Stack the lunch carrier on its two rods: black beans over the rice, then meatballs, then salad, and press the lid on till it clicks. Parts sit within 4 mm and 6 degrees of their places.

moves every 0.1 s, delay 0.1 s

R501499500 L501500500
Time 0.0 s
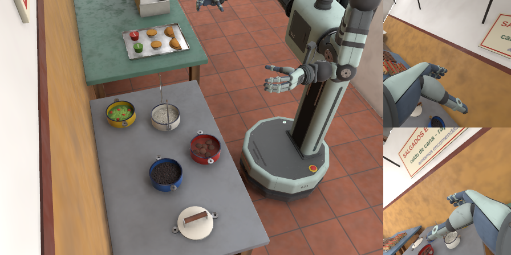C549 R521702595509504400404474490081t513490603i518589604m503590605r489590602e589711696 L560679460401499517516522596080t513510603i518411604m503411605r489410602e632636500

B502503500
B508511500
L501500498 B517523500
B525533501
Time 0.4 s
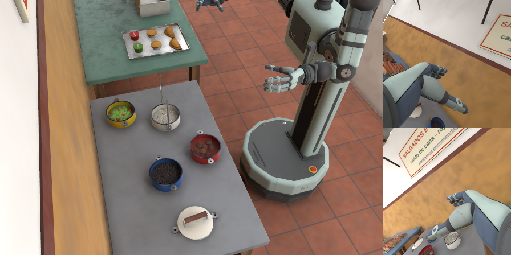C549 R519701591509503400404473491081t513490603i518589604m503590605r489590602e586711690 L559678457401499517516522596080t513510603i518411604m503411605r489410602e629636494

B531541501
B535547501
B538550501
B537550501
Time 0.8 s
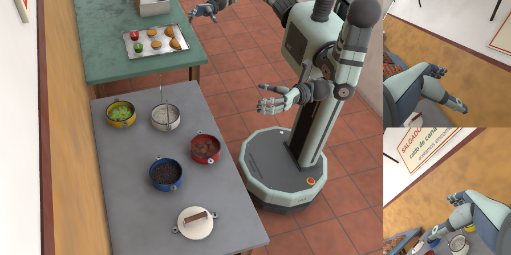C549 R510702566509504401404474490081t513490603i518589604m503590605r489590602e577711668 L550679431401500517516522596080t513510603i518411604m503411605r489410602e621636472

B535546501
B530540501
B524533501
B517523501
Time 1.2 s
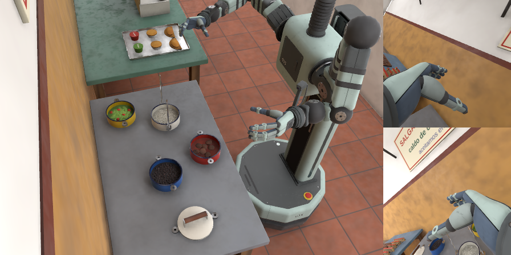C549 R502702544509504401404474490081t513490603i518589604m503590605r489590602e570711647 L542679410401500516516521596080t513510603i518411604m503411605r489410602e614636451

R503499504 B509512501
hold
hold
hold
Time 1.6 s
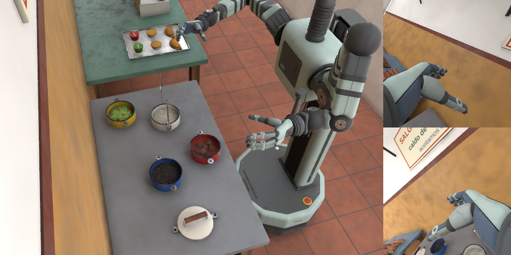C549 R501701541510504401404473490081t513490603i518589604m503590605r489590602e569712643 L542679407401499516516522596080t513510603i518411604m503411605r489410602e613636447

hold
hold
hold
hold
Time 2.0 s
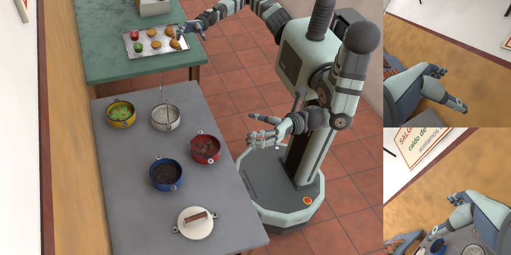C549 R501702541510504401404474490081t513490603i518589604m503590605r489590602e568711643 L541679407401500516516522596080t513510603i518411604m503411605r489410602e612636447

hold
hold
R501500499
R500503494502500502500t500503501i500497501m500496500r500496500
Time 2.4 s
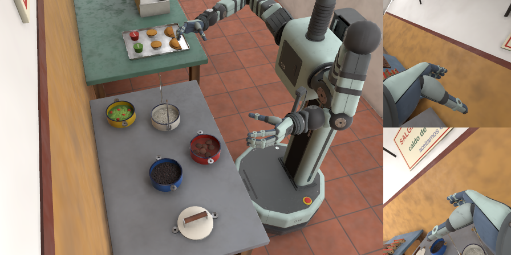C549 R501702541510504401404474490081t513490603i518589604m503590605r489590602e568711643 L541679407401499516516522596080t513510603i518411604m503411605r489410602e612636447

R499507487505499504500t500507501i500493501m500493500r500493500
R498515475508498507500t500510501i500490501m500490500r500490500
R497522464511498510500t500511500i500489500m500489500r500490500
R495525458514498511500t500511500i500490500m500489500r500489500
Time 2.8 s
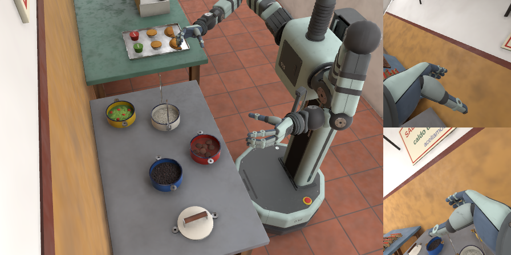C549 R500708532511516402407466484067t513499605i518578606m503580605r490580602e557698638 L541679407401499516516522596080t513510603i518411604m503411605r489410602e612636447

R495525457514498512500t500511500i500490500m500489500r500489500
R496525457514498512500t500511500i500489500m500489500r500489500
R497525458514498512500t500511500i500489500m500489500r500489500
R497525458514498512500t500509500i500497500m500498500r500495500
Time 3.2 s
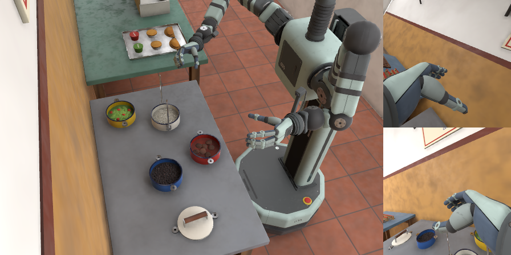C549 R497720514509538408415455472041t513512605i518565606m503566605r490566602e539687622 L541679407401500516516522596080t513510603i518411604m503411605r489410602e613636447

R496525457514497512500t500499500i500499500m500499500r500499500
R496526457514497512500t500499500i500498500m500498500r500498500
R496525458514498512500t500501500i500498500m500499500e477497454
R496525458514498512500t501515497i500492498m500496499
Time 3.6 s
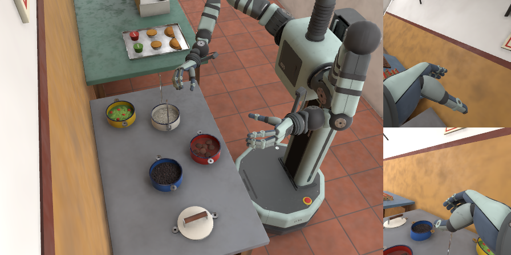C549 R495733495505558419426447458037t513514605i518563606m503564605r490563602e528683602 L541679407401499516516522596080t513510603i518411604m503411605r489410602e613636448

R496526458514498512500t500501500i500499500m500499500
R497526458514498512500t500502500i500498500m500498500
R497526458513498512500t499495501i500503501
R496526458513498512500i500501500
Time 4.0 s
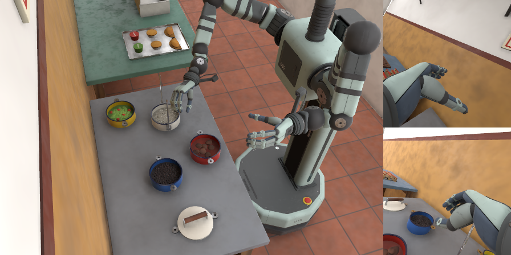C549 R493745477496573432438445445030t513519604i518560605m503562605r490562602e522683579 L541679407401499516516522596080t513510603i518411604m503411605r489410602e613636448

R496527459514498512500t500498500
R497527460514498512500
R497529460514498512500
R497529462514499512500
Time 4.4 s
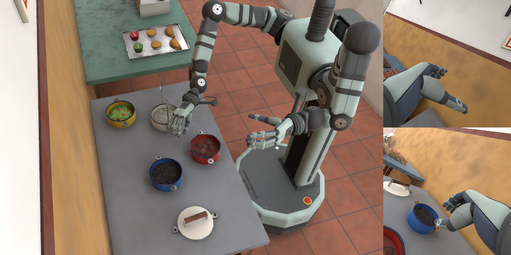C549 R491758460484584448450448431032t512517604i518561605m503562605r490562602e523687556 L541679407401499516516522596080t513510603i518411604m503411605r489410602e613636448

R498529466512499510500
R498523477507499506500
R499516489
R499508498
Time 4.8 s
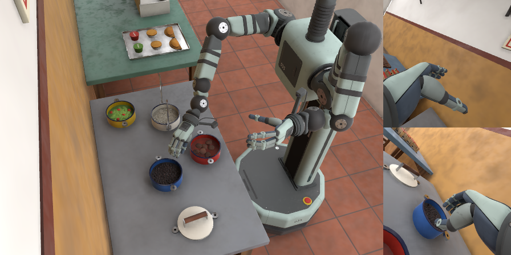C549 R490768449476588458456452424032t513517604i518561605m503562605r490562602e526694543 L541679406401499516516521596080t513510603i518411604m503411605r489410602e613636448

hold
R501499502
hold
R501500501t500502500i500499500m500498500r500498500
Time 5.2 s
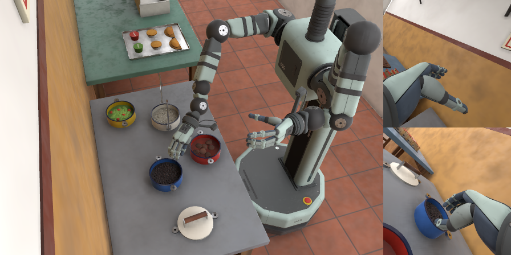C549 R490769449476587458456451425032t513517604i518561605m503562605r490562602e526695542 L541679407401499516516522596080t513510603i518411604m503411605r489410602e613636448

R499504501500500501500t500505500i500495500m500495500r500495500e498509501
R498510501r500495500e498514500
R497517501t500504500i500495500m500495500r500495500e500517496
R497522500501499500500t500504500i500495500m500495500r500495500
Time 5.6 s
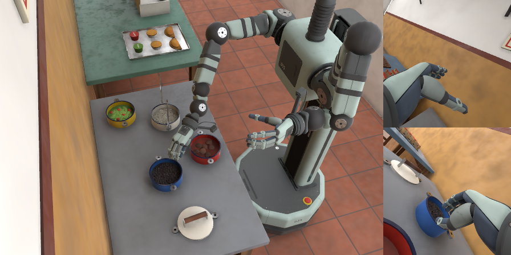C549 R489773449475587458456451424023t513521604i518557605m503557605r490557602e525699542 L541679407401499516516522596080t513510603i518411604m503411605r489410602e613636447

R498521500t500504500i500495500m500495500r500495500
R499517500t500504500i500495500m500495500r500495500
R500511500t500504500i500495500m500495500r500495500
R500506501t500504500i500495500m500495500r500495500
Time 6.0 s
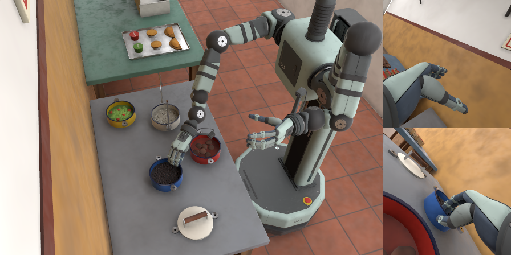C549 R488781448476588459457452424012t513526604i518551605m503551605r490551602e526706540 L541679407401499516516522596080t513510603i518411604m503411605r489410602e613636447

Rt500504500i500495500m500495500r500494500
R501500501t500504500i500495500m500495500r500494500
Rt500504500i500494500m500495500r500494500
Rt500505498i500496498m500499499r500495500
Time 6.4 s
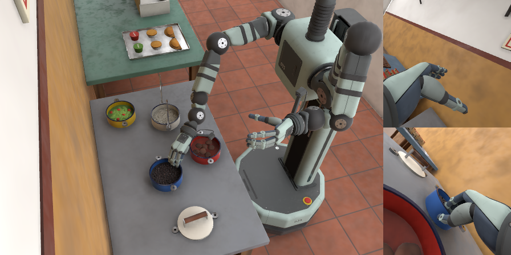C549 R488782448476588458457452424005t513529605i518548607m503545605r490544603e526706539 L541679407401499516516522596080t513510603i518411604m503411605r489410602e613636447

Rt502517493i499488494m500497497
Rt503528486i498482490m500494496
Rt504530484i499482491m500493496r501493497
Rt503528485i498483492r501492496
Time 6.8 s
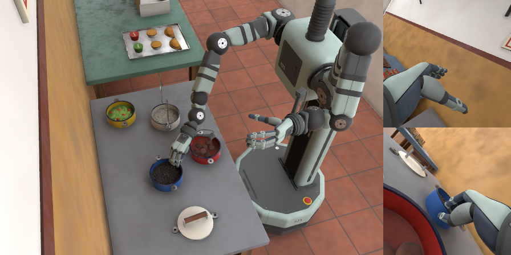C549 R488782448476588459457452424000t514532603i519544604m503543603r489543603e526706539 L541679407401499516516522596080t513510603i518411604m503411605r489410602e613636447

Rt502525487i498485493m501495497
Rt501520491i499488495m501496498r502494497
Rt500518492i500488495m501497499r502496498
Rt500520491i502487494r502496498
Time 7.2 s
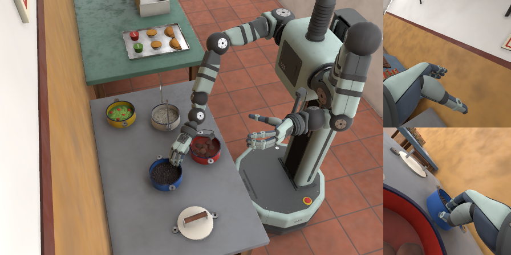C549 R488782448476588459457452423000t514533603i515545605m503542603r490541602e526706539 L541679407401499516516522596080t513510603i518411604m503411605r489410602e613636447

Rt499518492i501488494r501495498
Rt498520491i498487494
R501498502t498520491i497490496r501493496
R501497502t499519492
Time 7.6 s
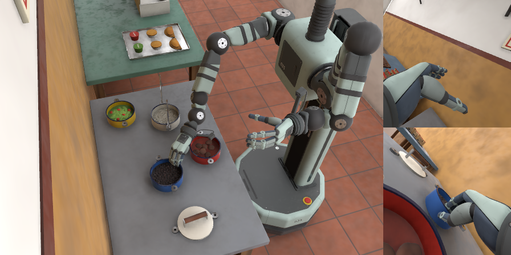C549 R488782448476588459457452423000t514532603i516545605m503542604r490542603e526706539 L541679407401499516516522596080t513510603i518411604m503411605r489410602e613636447

R501496502r501494497
Rt498520491i498487494m500496498
Rt498524488i498486493m501496497
Rr501494497
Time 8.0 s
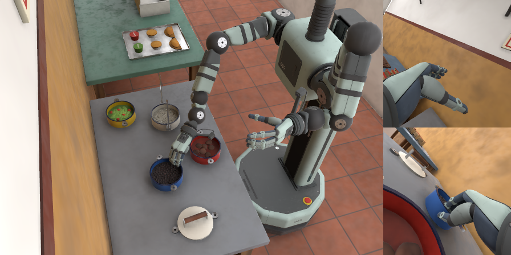C549 R488782449476588459457452424000t514532603i515544604m503542604r490541603e526706540 L541679407401499516516522596080t513510603i518411604m503411605r489410602e613636447

R501496501t498519492i502489495m501497498
R501492501m500497498
R501484502t497518492
R501472502499501501500t497522490i499487494m500496498
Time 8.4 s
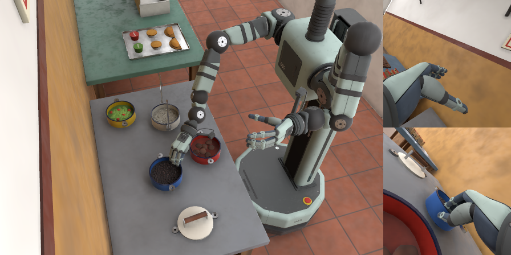C549 R488779449476588459457453423000t515531604i518545605m504542603r490541602e526703540 L541679407401499516516522596080t513510603i518411604m503411605r489410602e613636447

R501459503t498526487i498486493m500495497
R502450506499502501500t499529485i498484493m500494497r501494496
R502447510499503501500t499528485i500483492e500463517
R501447515499503500500e501464521
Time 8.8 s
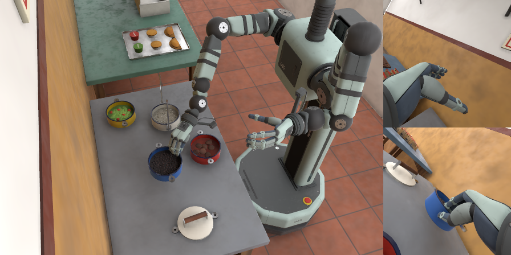C549 R488760450474588459454452425000t514532604i517545605m504542604r490541602e526688545 L541679407401499516516522596080t513510603i518411604m503411605r489410602e613636447

R500449520499502500500
R500452526499502501500
R501456532499503501500
R500461538499503501500
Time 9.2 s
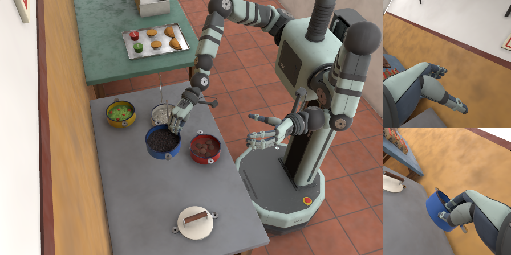C549 R488740461473587460452451427000t514533603i516545605m504542603r490541601e528672557 L541679407401499516516522596080t513510603i518411604m503411605r489410602e613636447

R500466543499503500500
R499473547500503500500t498526486m500494496r501495498
R499478549500502501500
R499482551499502501500e509491548
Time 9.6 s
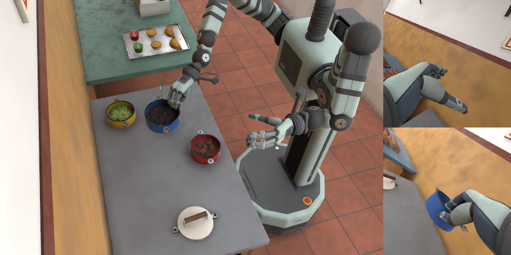C549 R487729480471587461449451429000t514533603i516545605m503542603r490540602e532662575 L541679407401499516516522596080t513510603i518411604m503411605r489410602e613636447

R499485552499503501500e510496549
R499487553500503501500
R499489553500503500500
R499492553499502500500
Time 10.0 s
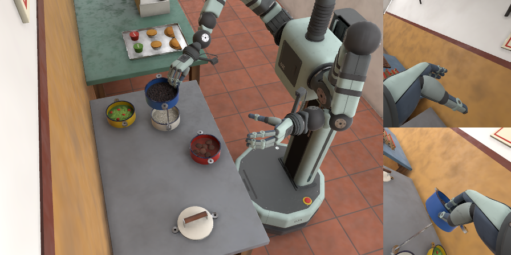C549 R486723502469587461446451432000t514533603i516545605m503541603r490540602e538660596 L541679407401499516516522596080t513510603i518411604m503411605r489410602e613636447

R499497551499502501500t497526486
R499503544500502501500
R500508533500502501500
R501509518
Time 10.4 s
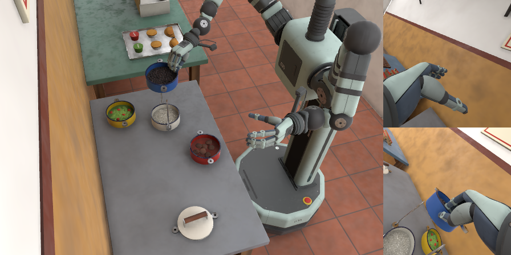C549 R485725521468587462444450434000t514533603i516545605m503541603r490540602e545665613 L541679407401499516516522596080t513510603i518411604m503411605r489410602e613636447

R501507506
R501503501
hold
hold
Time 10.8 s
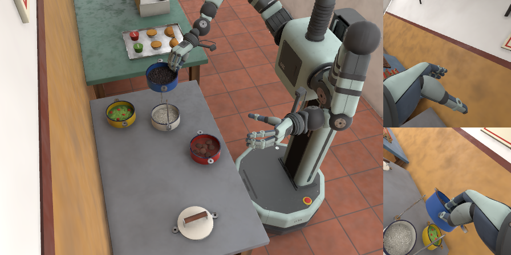C549 R485727523468587462444451434000t514533603i516545605m503542603r490540602e544667614 L541679407401500516516522596080t513510603i518411604m503411605r489410602e613636447

hold
Rt496526486i500482491
hold
R501499499
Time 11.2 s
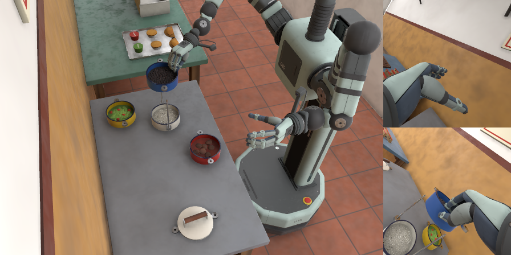C549 R485727523468587462444451434000t514532603i518544605m503542603r490541602e544667614 L541679407401499516516522596080t513510603i518411604m503411605r489410602e613636447

Ri498485493
Ri498487494r501493496
hold
Ri497489495
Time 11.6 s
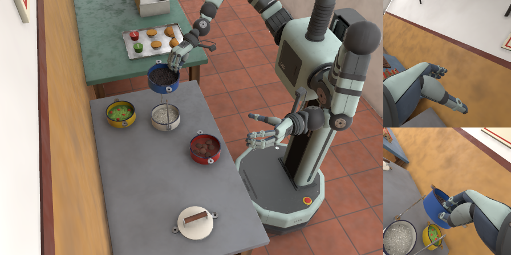C549 R485727522468587462444451434000t513531604i521543605m503542603r490543603e544667614 L541679407401499516516522596080t513510603i518411604m503411605r489410602e613636447

R502498500499500501500
R501499499498501500500
R501502497497502498500
R500507497495504497500
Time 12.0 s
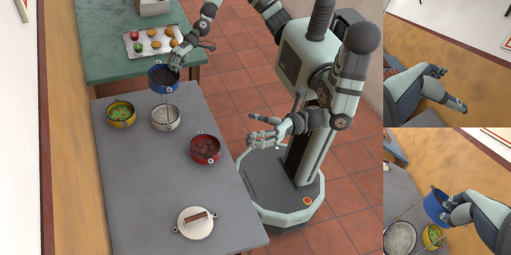C549 R485728522469587461442450436000t512531604i521544605m503542603r490543603e543667614 L541679407401499516516522596080t513510603i518411604m503411605r489410602e613636447

R500512498493506495500
R500516499493505496500
R501517499495503497500
R502513500498502499500
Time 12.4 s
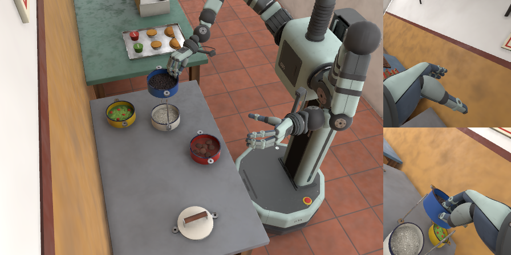C549 R485735521472585456434449444000t512531604i521544605m503542603r490543603e540672613 L541679407401500516516522596080t513510603i518411604m503411605r489410602e613636447

R502507501
R502502500t498528486i496488494
hold
hold
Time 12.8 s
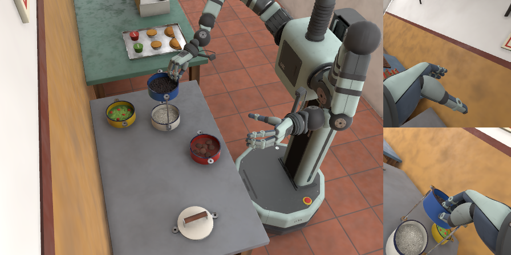C549 R485737521472585456434450445000t512531604i522543605m503542603r490543603e539673612 L541679407401499516516522596080t513510603i518411604m503411605r489410602e613636447

R501498501
hold
R501498501499501499500t500529485r501491495
R501499500499502497500
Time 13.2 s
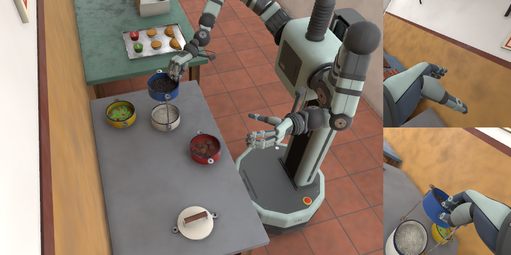C549 R485738521472585456433450445000t512530604i522543604m503542603r489543603e539673612 L541679407401499516516522596080t513510603i518411604m503411605r489410602e613636447

R501501500499502498500
R501503500
R502504501i494487494
R502504501
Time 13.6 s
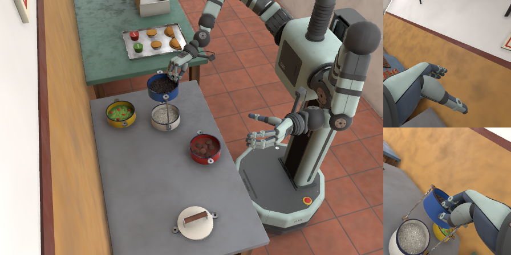C549 R485739521474586456431452447000t512530604i522543605m503541603r488542602e538673612 L541679407401499516516522596080t513510603i518411604m503411605r489410602e613636447

R502504500
R501504501t501529485i495486493m501494496r503491496
R501505501
R501504501e497506500
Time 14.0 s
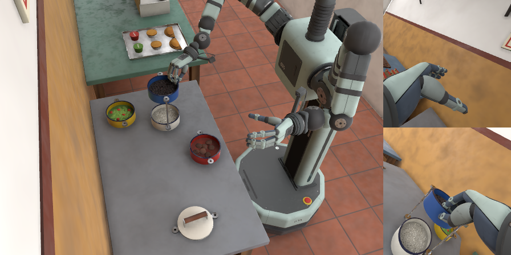C549 R485742520474586456431451446000t512531604i520543605m503542603r489543603e537674611 L541679407401499516516522596080t513510603i518411604m503411605r489410602e613636447

R501502501e498504500
Re499502500
hold
hold
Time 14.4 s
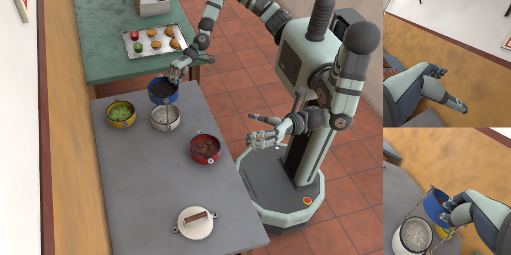C549 R485743521474586456431452446000t512531604i520543605m503542603r490543603e536675611 L541679407401500516516522596080t513510603i518411604m503411605r489410602e613636447

R501504501t502529485i496485492r501491495
R501511501
R501522501
R500531501i498486493r502490494
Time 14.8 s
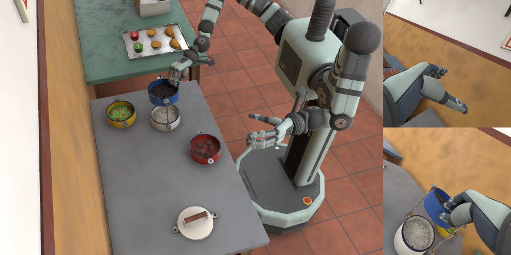C549 R485748520474586456431451446000t512531604i518543605m503542603r489542603e534678610 L541679407401499516516522596080t513510603i518411604m503411605r489410602e613636447

R500535501
R501534500
R501529500
R501524501e492521495
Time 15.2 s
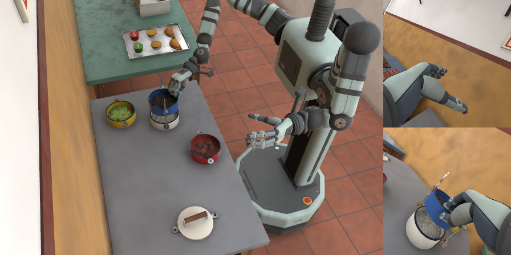C549 R485763521474586456431452446000t512531604i518544605m503541603r488541602e529688607 L541679407401500516516522596080t513510603i518411604m503411605r489410602e613636447

R501516501e495517498
R502512501
R501506500
R501504500
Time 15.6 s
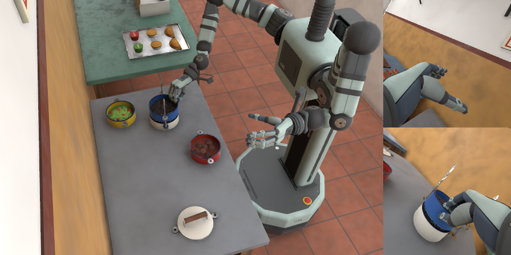C549 R485769521474586456431452446000t512531604i518544605m503541603r488541602e527693606 L541679407401499516516522596080t513510603i518411604m503411605r489410602e613636447

hold
hold
R501498501
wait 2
Ri498484492r503491495
R501499500t501515494i499492496m500497498r502495498
R501500501t501500500i501500500m500499500r501500500
